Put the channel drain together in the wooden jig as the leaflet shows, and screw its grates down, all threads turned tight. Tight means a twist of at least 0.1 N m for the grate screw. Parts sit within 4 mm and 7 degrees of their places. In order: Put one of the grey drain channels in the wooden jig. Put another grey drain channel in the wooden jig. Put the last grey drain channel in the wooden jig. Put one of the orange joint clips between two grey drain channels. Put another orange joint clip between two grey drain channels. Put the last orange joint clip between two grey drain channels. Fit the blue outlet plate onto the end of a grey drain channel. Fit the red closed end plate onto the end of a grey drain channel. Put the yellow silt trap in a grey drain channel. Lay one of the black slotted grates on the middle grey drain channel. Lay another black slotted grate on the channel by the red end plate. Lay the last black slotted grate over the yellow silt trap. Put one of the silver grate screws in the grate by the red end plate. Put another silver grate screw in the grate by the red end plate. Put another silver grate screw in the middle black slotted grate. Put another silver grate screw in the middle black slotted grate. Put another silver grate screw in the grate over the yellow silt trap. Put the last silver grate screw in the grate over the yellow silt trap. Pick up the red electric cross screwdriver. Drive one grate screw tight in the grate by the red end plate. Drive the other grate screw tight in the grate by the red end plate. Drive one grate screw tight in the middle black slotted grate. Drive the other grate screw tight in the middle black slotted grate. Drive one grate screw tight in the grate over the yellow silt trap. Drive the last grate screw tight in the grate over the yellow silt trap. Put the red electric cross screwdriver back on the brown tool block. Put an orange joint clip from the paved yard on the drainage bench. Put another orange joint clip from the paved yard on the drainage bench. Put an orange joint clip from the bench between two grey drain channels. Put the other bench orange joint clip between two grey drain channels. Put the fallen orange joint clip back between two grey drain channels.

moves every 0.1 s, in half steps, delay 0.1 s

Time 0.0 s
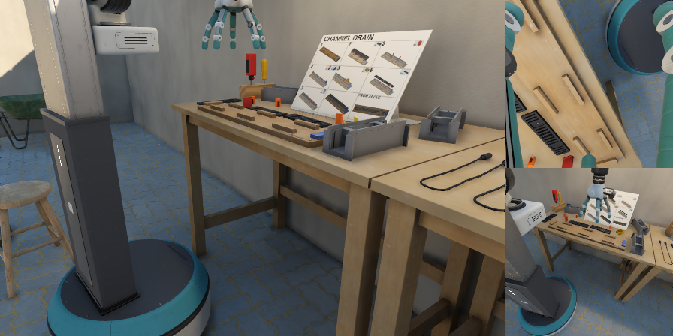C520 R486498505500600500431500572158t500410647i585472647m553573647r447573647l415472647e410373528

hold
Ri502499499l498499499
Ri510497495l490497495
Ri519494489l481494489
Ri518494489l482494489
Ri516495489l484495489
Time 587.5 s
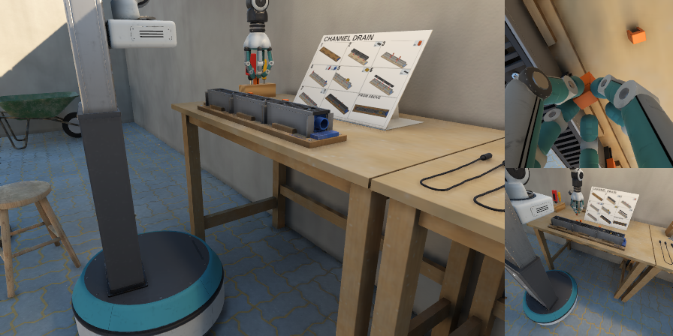C520 R503522580500600501580501440030t500479646i515495650m514520647r486520647l484495650e445376560

R512466385498434500500
R511474384498432500500
R511480384498432500500
R511490384498432500500
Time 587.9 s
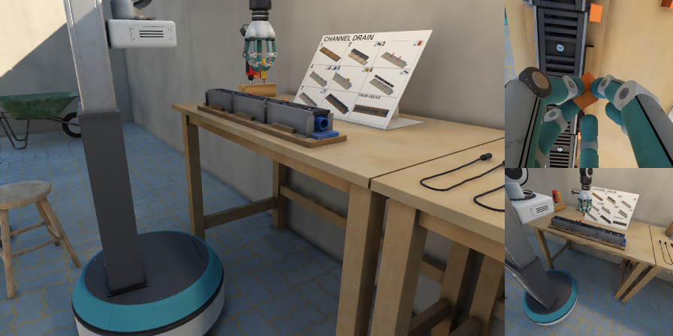C520 R505515554499600501599501487030t500479646i515495650m514520647r486520647l484495650e441373550

R511500384500432500500
R511512384500434500500
R511526390498440499500
R507546414498452499500
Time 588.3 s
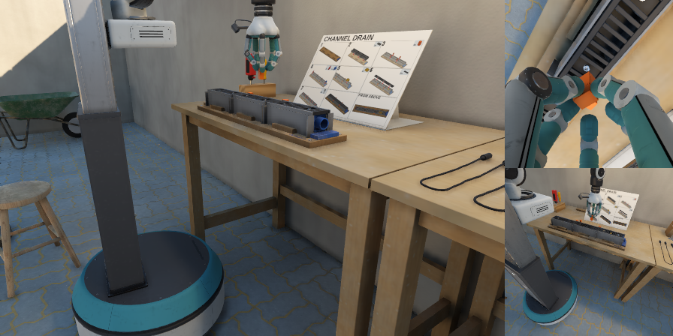C520 R507515532499600501595501531030t500479646i515495650m514520647r486520647l484495650e443375542

R505560439498466500500
R502556468498482500500
R499542490
R500522498
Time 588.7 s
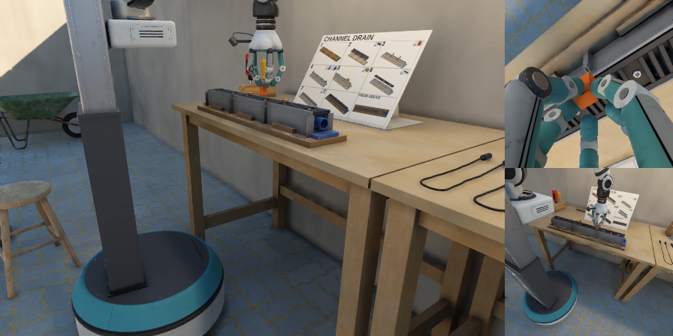C520 R508528518499600500583501555030t500479646i515495650m514520647r486520647l484495650e453382534

R498506500
hold
hold
hold
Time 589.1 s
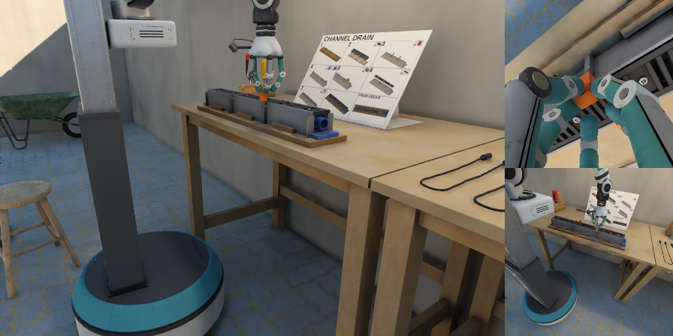C520 R508530518499600500583501555030t500479646i515495650m514520647r486520647l484495650e454383534

hold
hold
R498500500
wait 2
R498498500
hold
Rm503505499r497504499
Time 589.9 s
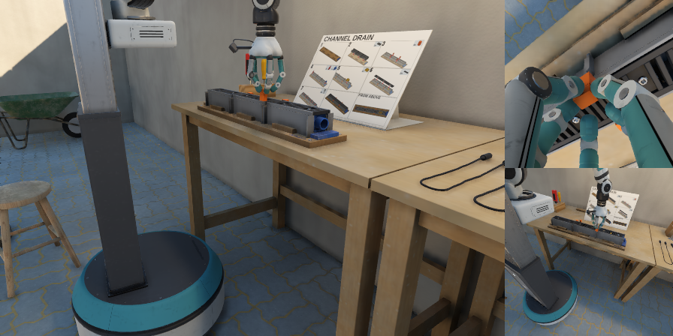C520 R508530518499600500583501555030t500479646i515495650m514520647r486520647l484495650e454383534

Rm507510504r493510504
Rm508510504r492510504
Rm508510503r492510503
Rm508511502r492511502
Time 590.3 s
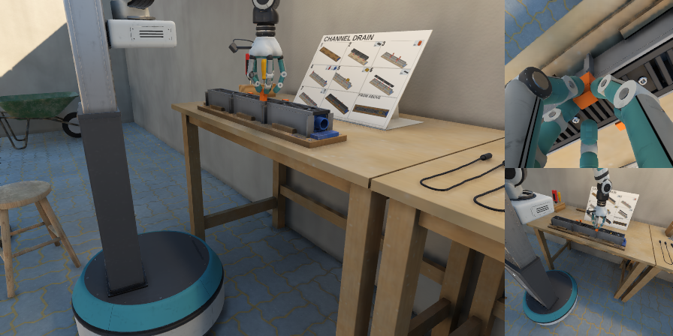C520 R508530518499600500583501555047t500479646i515495650m522530650r478530650l484495650e454383534

Rm508511502r492511502
Rm508511501r492511501
Rm508511501r492511501
Rm508511500r492511500
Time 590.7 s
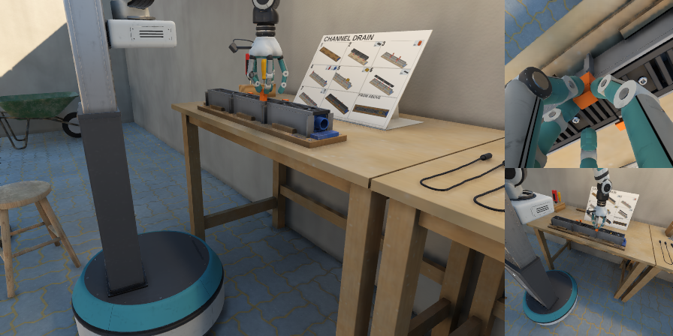C520 R508530518499600500583501555068t500479646i515495650m531543652r469543652l484495650e454383534

Rm508511500r492511500
Rm508511499r492511499
hold
hold
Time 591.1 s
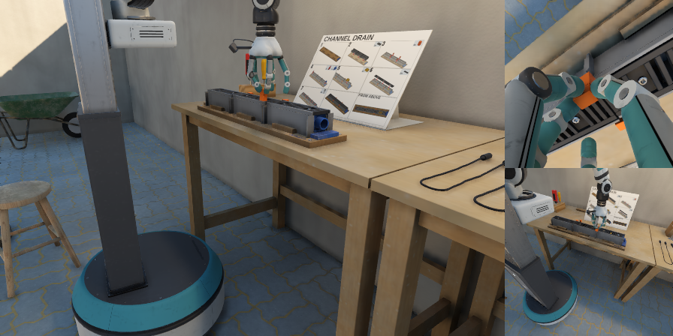C520 R508530518499600500583501555089t500479646i515495650m541555651r460555652l484495650e454383534

R496500501
R496504499501500498500
R496504499
R494504500500500498500
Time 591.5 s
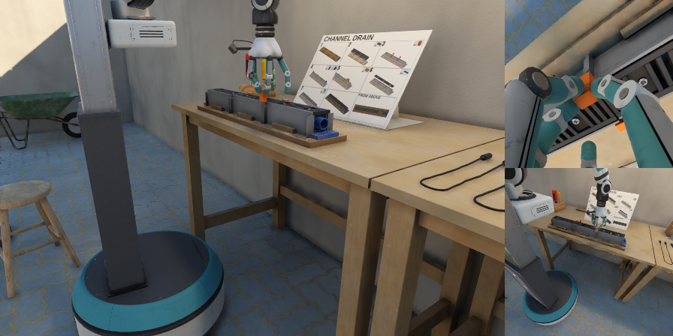C520 R508531518500600500583500555092t500479646i515495650m542557651r459557651l484495650e454383534

R496504501499500496500
R496504501
R496504499501502498500
R496506499
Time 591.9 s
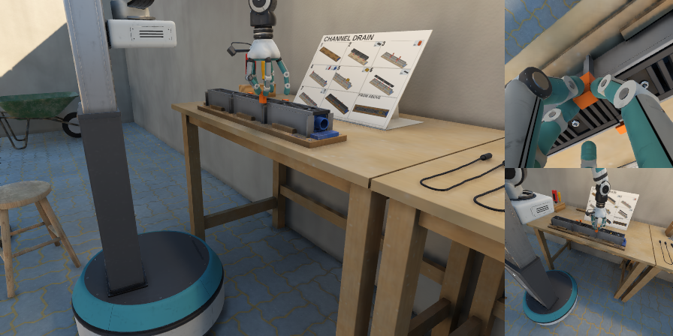C520 R508532518502600500584498555092t500479646i515495650m542557651r459557651l484495650e454383533

R496506499
R498508500
R498510500
R500508500
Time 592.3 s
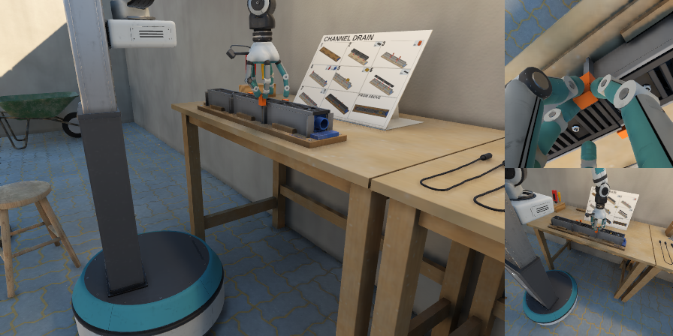C520 R507534518502600501584498554092t500479646i515495650m542557651r459557651l484495650e456384533

R500506502
R500504502
R500506502
R500508502
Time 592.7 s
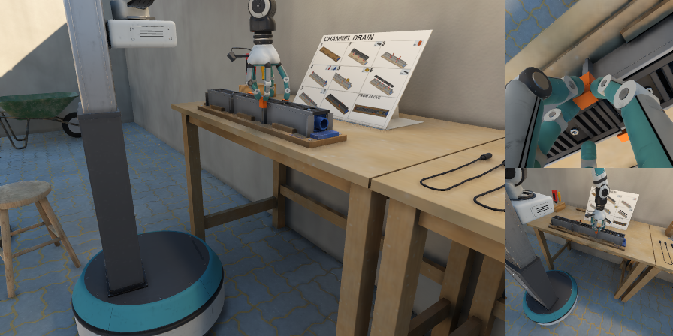C520 R508535518502600500584498554092t500479646i515495650m542557651r459557651l484495650e457385533

R498510500
R498510500
R498510500
R498512500m507512497r492511497
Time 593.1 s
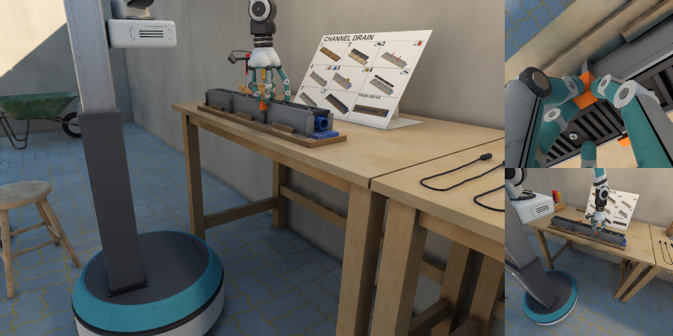C520 R508537518503600501584497554092t500479646i515495650m542557651r459557651l484495650e458386532

R498514500
Rm506513497r492511497
Rm506513496r492511495
Rm505513496r492511495
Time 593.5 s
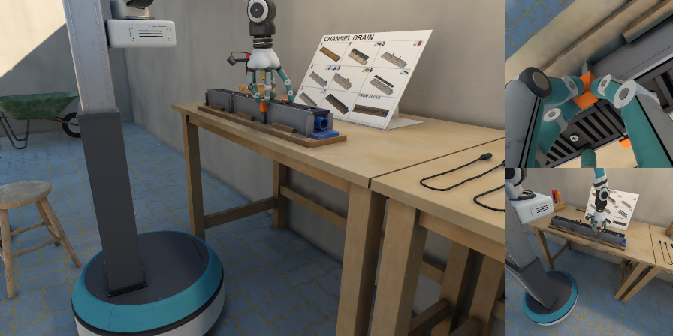C520 R508538518503600503584496554105t500479646i515495650m545561650r449570648l484495650e458387531

R499510504494500501500m505513496r492511494
Rm509510495r492510494
Rm511508494r493510493
R498500500t500503500i505498500m513507494r493510493l496499500
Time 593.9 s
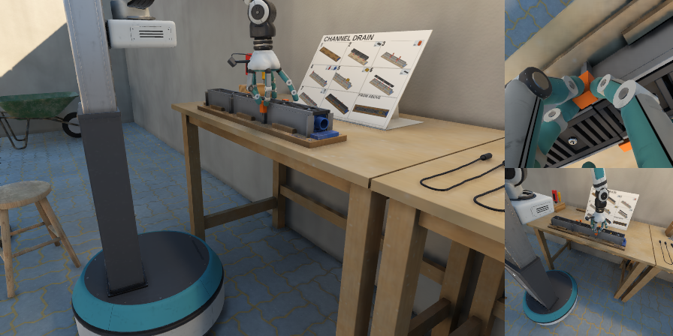C520 R508540518503600501584497555129t500479646i515495650m556577644r440582641l484495650e459388532

Rm509509493r494509493l495498500
Rt500502500i505498500m506511492r495507493l495498500
Rt500502500i505499500m505511492r496505494
Rt500503500i502500500m505510492r496505495l500501500
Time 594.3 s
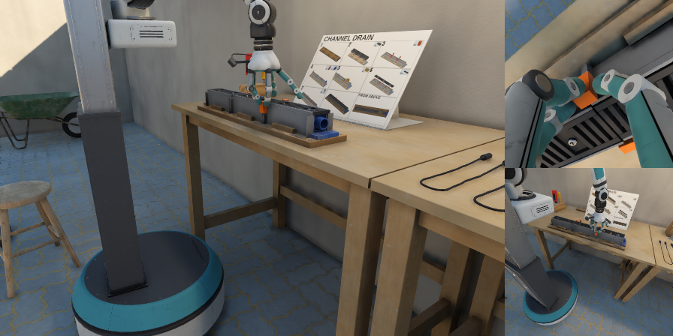C520 R508539518503600500584498555145t500481647i520493650m565588635r434592633l479493650e459388532

Rt500503499i500501500m504507494l502501500
Ri499500500r499502498
Rt500503498
Rt500503497i499500500
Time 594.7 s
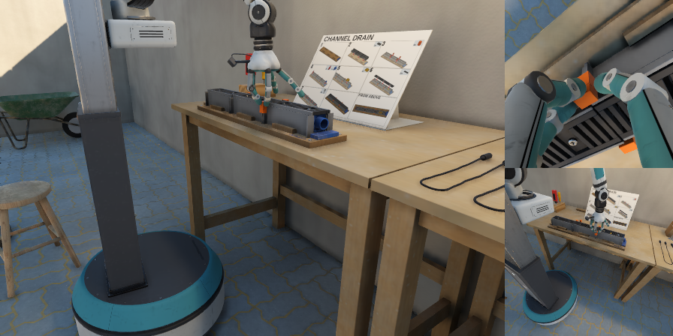C520 R508539518503600500584498555152t500482647i521493650m569595630r431595630l481494650e459388532

Rt500502498
hold
Rt500500499
Rt500499501
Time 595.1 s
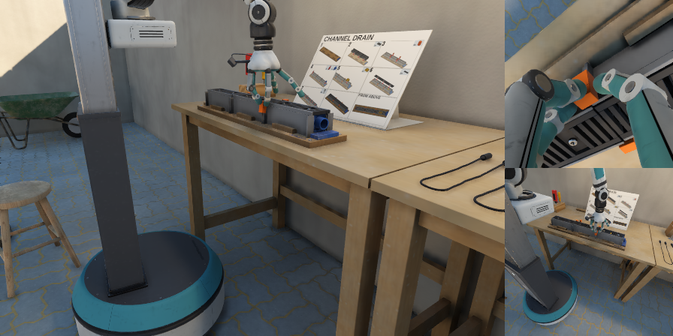C520 R508539518503600500584498555152t500482645i520493650m569595629r432595630l481494650e459388532

Rt500499502
Rt500501502
R496496499t500501502
R496492499
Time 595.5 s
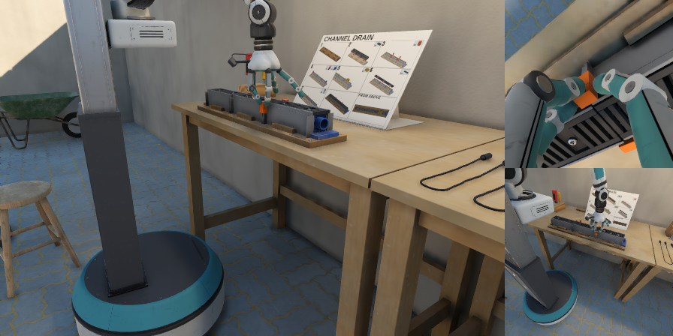C520 R508539518503600500584498555152t500481648i520493650m569595629r432595630l481494650e459387532

R496486499t500501500
R496480499t500501498
R498470499t500500498i501500499l499499499
R498460500500500502500i504499500l495498500
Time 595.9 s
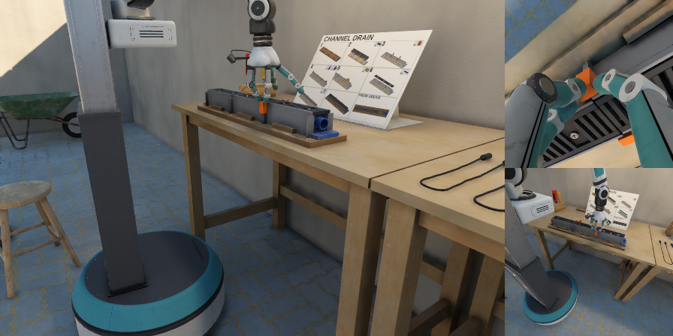C520 R508535518503600500584498555151t500482647i520493650m569595629r432595630l481494650e456385533

R498454500i505499500
R498452500499500504500i504499500l495498500
R498462500i502499499l496499500
R500478500l497499499
